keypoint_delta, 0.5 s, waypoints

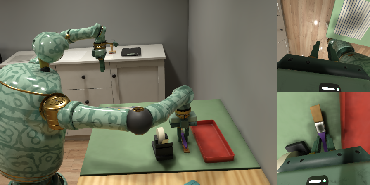R 157 720 1085, 1 100 -1, 100 -1 6, 19. L -230 529 1528, 0 100 0, 0 0 -100, 27. Base. Camera 738, -2 41 91, 100 5 0

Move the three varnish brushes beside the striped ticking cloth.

R500505500519500500481501498 L500500500500500504500500495
